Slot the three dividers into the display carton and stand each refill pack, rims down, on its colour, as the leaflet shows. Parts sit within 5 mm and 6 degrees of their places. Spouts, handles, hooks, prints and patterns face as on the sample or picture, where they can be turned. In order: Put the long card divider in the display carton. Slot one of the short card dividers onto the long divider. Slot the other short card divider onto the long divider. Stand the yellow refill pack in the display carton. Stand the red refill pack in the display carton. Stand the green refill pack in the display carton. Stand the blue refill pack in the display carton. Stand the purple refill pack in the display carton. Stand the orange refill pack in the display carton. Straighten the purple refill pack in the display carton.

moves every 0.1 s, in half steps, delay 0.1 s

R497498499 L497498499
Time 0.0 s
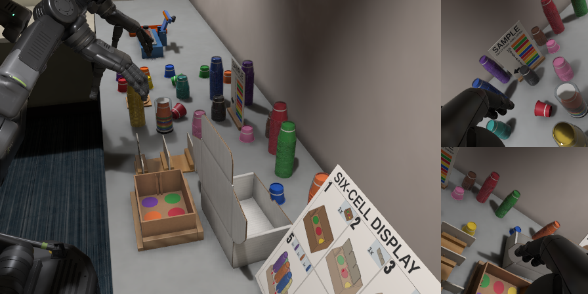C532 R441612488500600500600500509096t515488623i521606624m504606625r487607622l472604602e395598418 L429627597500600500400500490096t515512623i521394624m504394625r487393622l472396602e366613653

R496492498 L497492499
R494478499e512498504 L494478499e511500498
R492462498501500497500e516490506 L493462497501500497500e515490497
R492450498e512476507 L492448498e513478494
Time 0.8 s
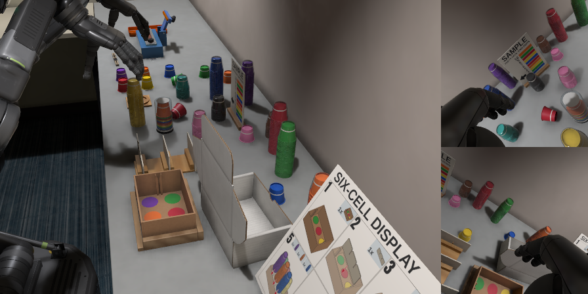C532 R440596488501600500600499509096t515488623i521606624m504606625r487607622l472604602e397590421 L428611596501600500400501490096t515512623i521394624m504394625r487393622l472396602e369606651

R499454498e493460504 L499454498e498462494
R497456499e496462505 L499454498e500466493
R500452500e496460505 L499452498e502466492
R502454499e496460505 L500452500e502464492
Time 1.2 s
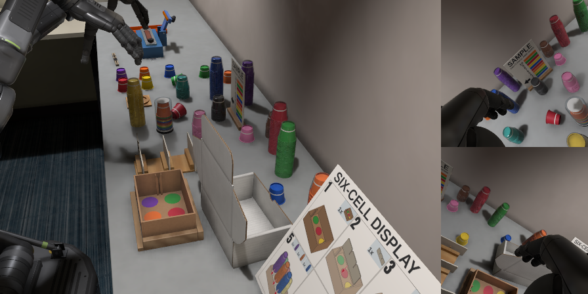C532 R440587488501600500600499509096t515488623i521606624m504606625r487607622l472604602e396582422 L428602596501600500400501490096t515512623i521394624m504394625r487393622l472396602e369598649

R502452499e494458506 L500454500e502464492
R500460500e496464505 L500460500e502470492
R502462499e499466506 L502462499e506474491
R502466499500500500500e499468503 L502464499500500500500e506476491
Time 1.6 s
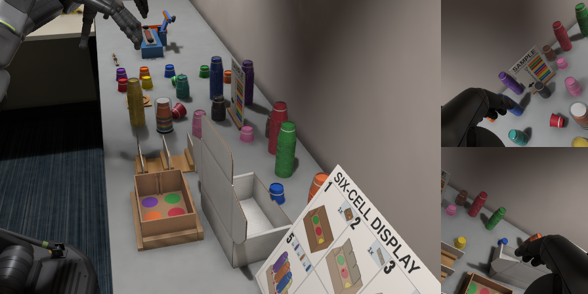C532 R441579488501600500600499509096t515488623i521606624m504606625r487607622l472604602e396574423 L429594597501600500400501490096t515512623i521394624m504394625r487393622l472396602e370592647

R502476499e501476502 L502476499e507484493
Re504492502 Le510500493
L499498498501500502500
hold
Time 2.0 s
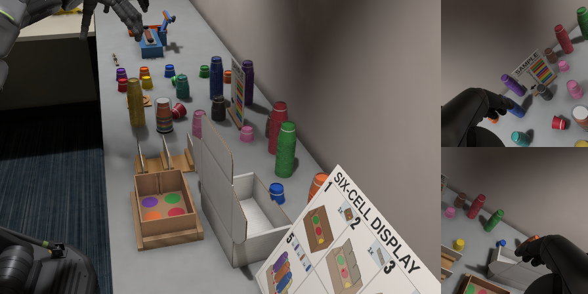C532 R441576488500600500600500509096t515488623i521606624m504606625r487607622l472604602e396571423 L429592597500600500400500490096t515512623i521394624m504394625r487393622l472396602e370591646

R497494499500500500500 L499494498
hold
hold
B500497499
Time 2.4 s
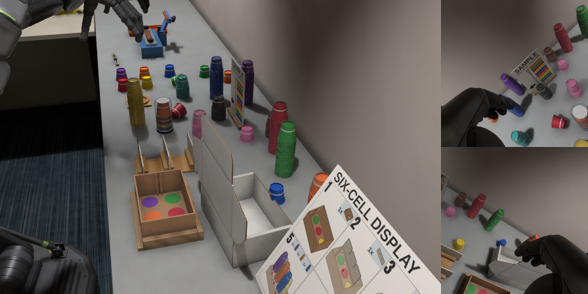C532 R441576488500600500600500509096t515488623i521606624m504606625r487607622l472604602e396572424 L430592596500600500400500490096t515512623i521394624m504394625r487393622l472396602e371591646

B500490497
R499498496 B501478493
B502466490
B502455486
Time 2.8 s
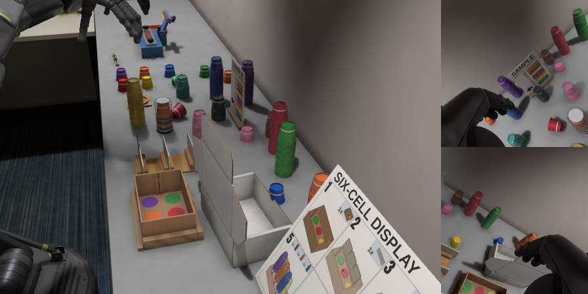C532 R441576483500600499600500508096t515488623i521606624m504606625r487607622l472604602e395572419 L431592591500600500400500491096t515512623i521394624m504394625r487393622l472396602e373591641

B502447484
B502440482
B502437481
B502435480
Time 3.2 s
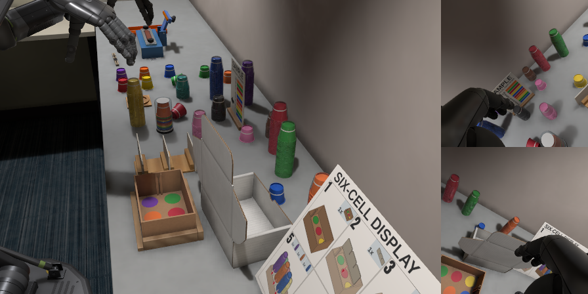C532 R443576452500600500600500503096t515488623i521606624m504606625r487607622l472604602e393572394 L437591561500600500400500496096t515512623i521394624m504394625r487393622l472396602e381591618

B502438480
B502440481
B502445483
B502453486
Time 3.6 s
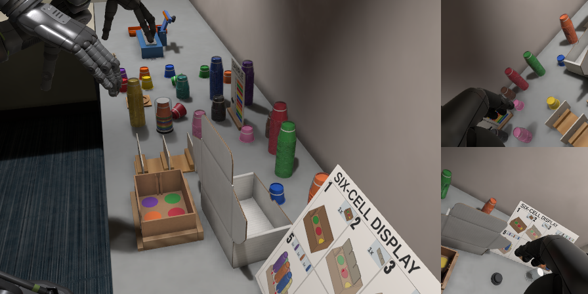C532 R441576420500600500600500498096t515488623i521606624m504606625r487607622l472604602e389572364 L442591528500600501400500502096t515512623i521394624m504394625r487393622l472396602e389591588

B501463488
B501473491
B500485495
hold
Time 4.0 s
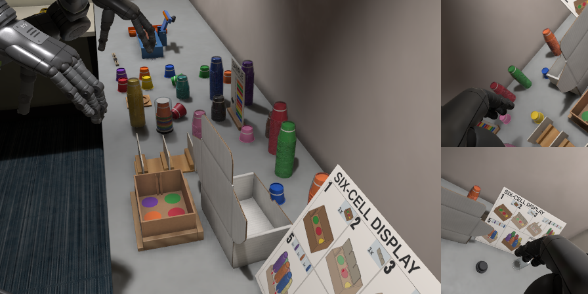C532 R440576401500600500600500495096t515488623i521606624m504606625r487607622l472604602e385571346 L444591510500600501400500505096t515512623i521394624m504394625r487393622l472396602e393591569

hold
hold
hold
hold
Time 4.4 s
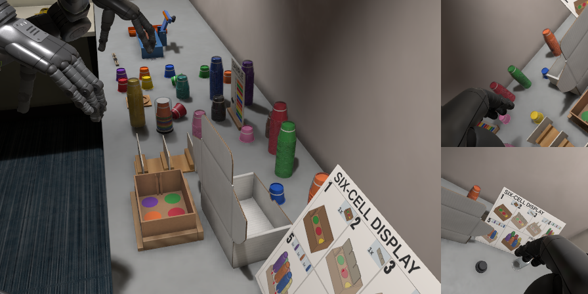C532 R440576403500600500600500495096t515488623i521606624m504606625r487607622l472604602e385571345 L444592511500600500400500505096t515512623i521394624m504394625r487393622l472396602e393591568

L497496495
hold
hold
hold
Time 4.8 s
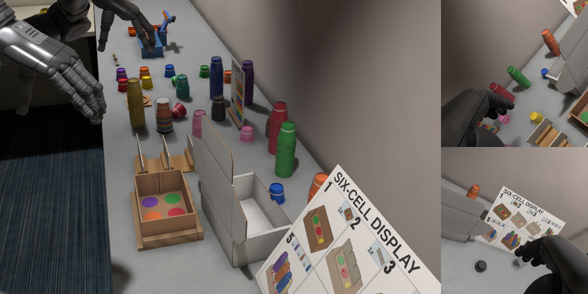C532 R440576401500600500600500494096t515488623i521606624m504606625r487607622l472604602e385572344 L444591510500600500400500505096t515512623i521394624m504394625r487393622l472396602e394591568

hold
Li501500500r500507501l500501500
Li502500500m501500500r500533498l502518507
Lm502500500r502561474l505549500
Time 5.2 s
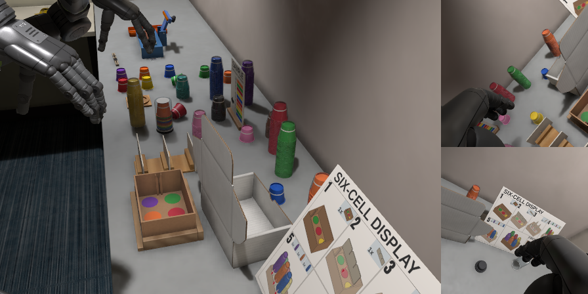C532 R440576401500600500600500494096t515488623i521606624m504606625r487607622l472604602e385572344 L444591510500600500400500505096t515512623i522395624m504394625r487407623l472401605e394591568

Li502500500r502553453l507561474
Lr504527453l505541452
Ll503514463
Lr500501492l500500483
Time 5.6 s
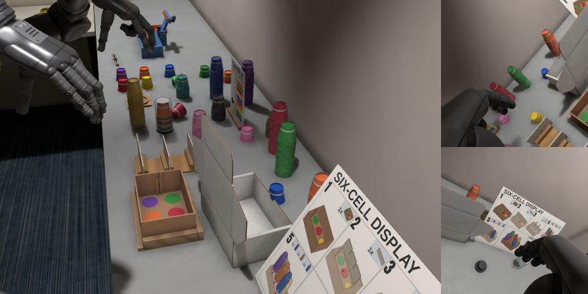C532 R440576402500600500600500494096t515488623i521606624m504606625r487607622l472604602e385572344 L444591510500600500400500505096t515512623i524395624m506394625r490460571l479462565e394591568

Lr500500498
L497504499t500495501i500508501m500505500r500499496l500499497
L497516499500498500500t500490501i500514501m500511500e486498514
L498534501499496498500t500489501i500513500m500512500r500500498e479500519
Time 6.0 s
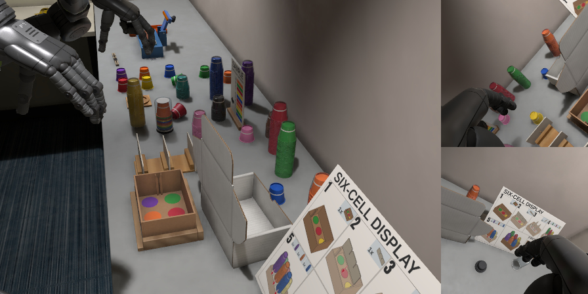C532 R440576401500600500600500494096t515488623i521606624m504606625r487607622l472604602e385572344 L444593510500600500400500505090t515507624i524404626m506400625r490459566l478461560e393591569

R497498499 L498548504501492497500t500487500i500511500m500512500
L497562507501490497500t500488500i500512500m500512500
L497574507501490497500t500488500i500512500m500512500
L497584507499490498500t500487500i500512500m500512500
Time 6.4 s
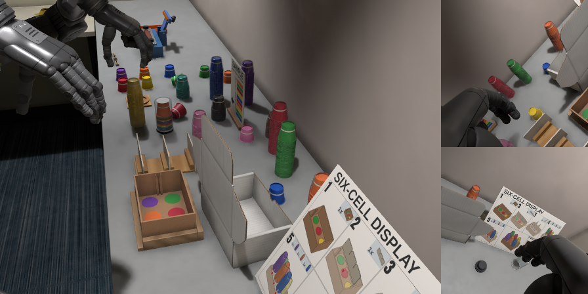C532 R440576401500600500600500494096t515488623i521606624m504606625r487607622l472604602e385572344 L444605511501600501400501499059t515491624i524420625m506416625r490460566l478461560e389595573

L497592507501488497500t500489500i500510500m500512500
L497596507501486497500t500490500i500505500m500510500
L498598508499486496500t500498500i500503500m500505500
L498598508499486496500t500497500m500503500
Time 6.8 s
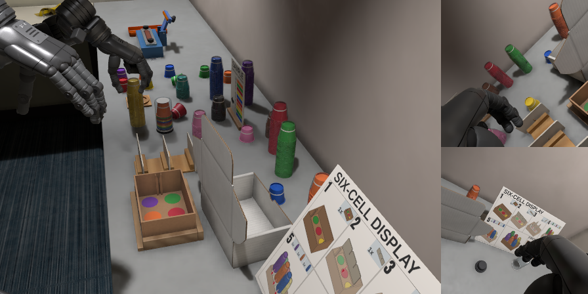C532 R440576402500600500600500494096t515488623i521606624m504606625r487607622l472604602e385572344 L444621513503600501400503491037t515480624i524428625m506428625r490460566l478461560e385601576

L498598508501488497500t500499500
L497596507501488497500t500494499i499504499m500504499r500500498l501500498
L499588506501488497500t500499500i500501500m501500500r500500499l501500500
L498578504501488497500t500499500i500499500r500500501
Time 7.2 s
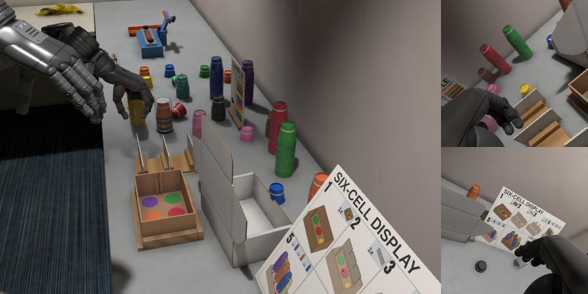C532 R440576402500600500600500494096t515488623i521606624m504606625r487607622l472604602e385572344 L444641514505600501402505483030t515476624i523431625m506431625r490460565l479461559e381609578

L498564504501490497500r500500501l500500501
L498550504
L498536504499496498500
L498522501499496498500
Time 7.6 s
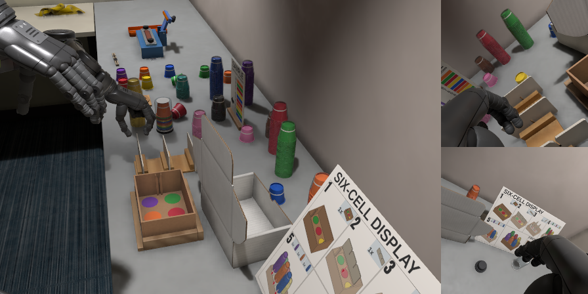C532 R440576402500600500600500494096t515488623i521606624m504606625r487607622l472604602e385572344 L444654515506600501403506477032t515477624i524430625m507430625r490460566l479461560e379615579

hold
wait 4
L497496499
hold
L497496499
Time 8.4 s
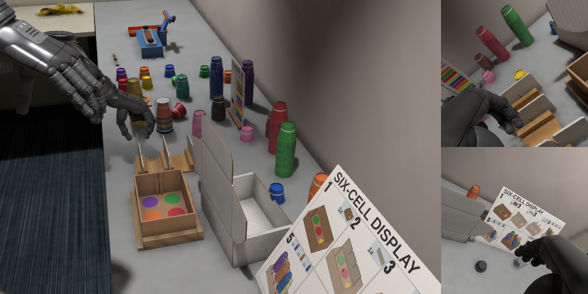C532 R440576402500600500600500494096t515488623i521606624m504606625r487607622l472604602e385572344 L444655515507600501403507476032t515477624i524430625m507430625r490460566l479461560e379616579

L497496499
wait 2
L500516500t500495500i500504500m500505500
L500536500
L499550498t500496500i500505500m500505500
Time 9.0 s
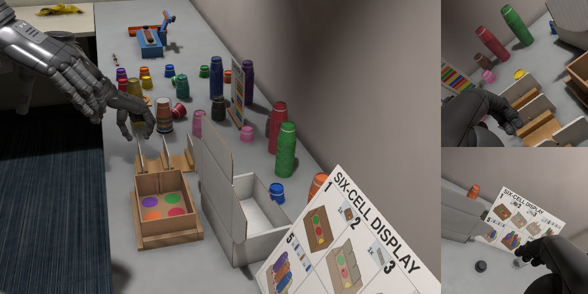C532 R440576401500600500600500494096t515488623i521606624m504606625r487607622l472604602e385572344 L444657515507600501403507476027t515474624i524432625m507432625r490460566l479461560e379616579

L499548498t500496500i500505500m500505500
L499538498t500496500i500505500m500505500
L497528499t500496500i500505500m500505500
L497516499t500496500i500505500m500505500
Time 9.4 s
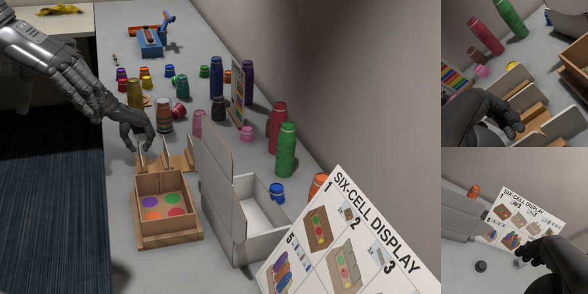C532 R440576402500600500600500494096t515488623i521606624m504606625r487607622l472604602e385572344 L444667515506600501403507476015t515469624i524439625m507439625r490460566l479461560e378620578

Lt500496500i500505500m500505500
L500500500t500496500i500505500m500506500
Lt499496500i500505500m500506500
Lt499496500i500505500m500505500
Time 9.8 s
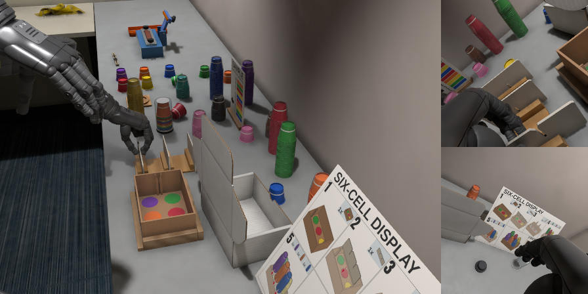C532 R440576402500600500600500494096t515488623i521606624m504606625r487607622l472604602e385572344 L444668515507600501403507476005t516464624i524444626m507445626r490460566l479461560e378620578

Lt500496500i500505500
Lt500497499i499501499m499502498
Lt501493497i499502498m499504497r500500498l500500498
Lt501491496i499502498m499505497r500500497l501500497
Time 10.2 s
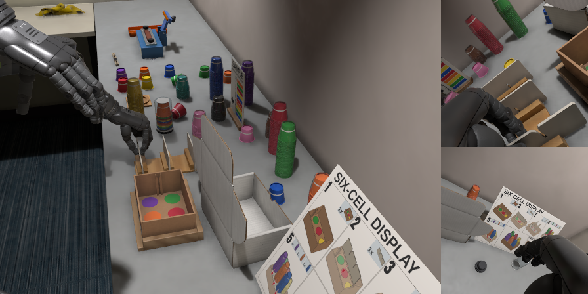C532 R440576402500600500600500494096t515488623i521606624m504606625r487607622l472604602e385572344 L444668515507600501403507476000t515462624i523447625m506448625r490460566l479461559e378620578

L497494499t501492497i499503499r500500497
L497488499r500500497l501499497e503490498
L499474498t501493498r500500497
L499458498r500500497l500500498
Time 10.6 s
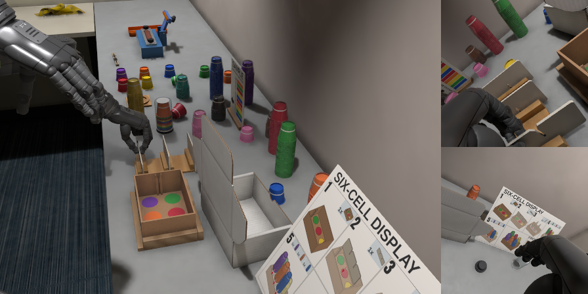C532 R440576402500600500600500494096t515488623i521606624m504606625r487607622l472604602e385572344 L445666515507600501403507476000t515462624i523447625m506448625r490460562l479460555e378619578

L498438494503500501500r500500497l500500498
L504416488
L514406464503500501500r500499497l500499498
L528406433503498501500e582476443
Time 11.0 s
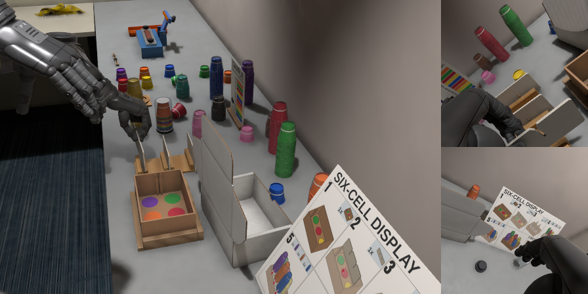C532 R440576402500600500600500494096t515488623i521606624m504606625r487607622l472604602e385572344 L445654514507600502403507476000t515462624i523447625m506449625r490460559l479460553e380616577

L540428404
L549456386503498501500m500504499r499499499l500499499
L552486376504498502500
L553502374e585500379
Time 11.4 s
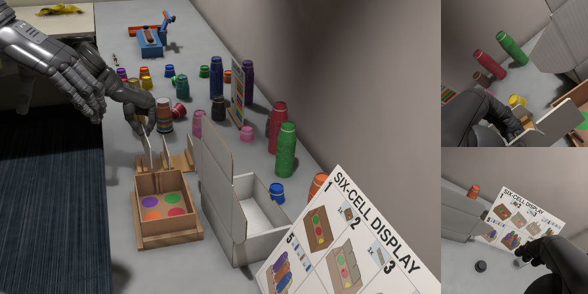C532 R440576401500600500600500494096t515488623i521606624m504606625r487607622l472604602e385572344 L454642495506600504403507475000t515462624i523447625m506449625r490459557l478459552e398613563

L546512385503498501500t500492498r500498499e565500387
L540512401e547500401
L531508424502500499500
L522506450
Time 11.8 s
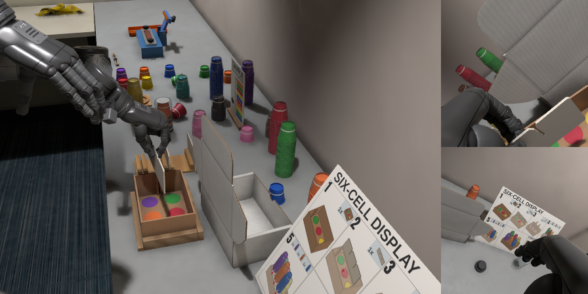C532 R440576401500600500600500494096t515488623i521606624m504606625r487607622l472604602e385572344 L464645472504600506404506474000t515462624i523447625m506449626r490457556l478459551e414613536

L511502473501500497500
L503500491
L499498498
hold
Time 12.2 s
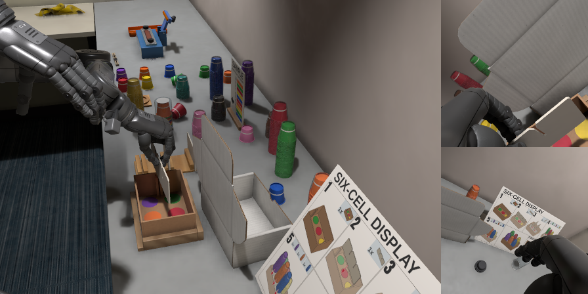C532 R440576401500600500600500494096t515488623i521606624m504606625r487607622l472604602e385572344 L465645468505600507404507474000t515462624i523447625m506449626r490457556l478459551e415613532

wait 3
L498498504
hold
hold
L498498501
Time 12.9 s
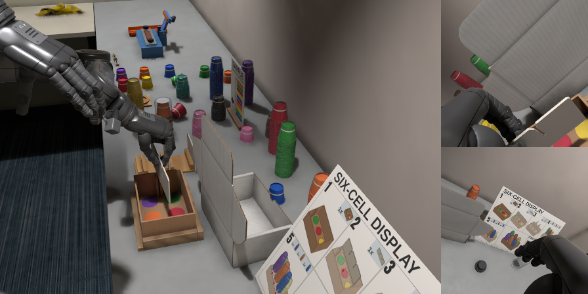C532 R440576401500600500600500494096t515488623i521606624m504606625r487607622l472604602e385572344 L465645468505600507404507474000t515462624i523447625m506449626r490457556l478459551e415614533

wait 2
L499502498500504500500
L499506496502508499500
L500508493503508501500
L500506493503508501500
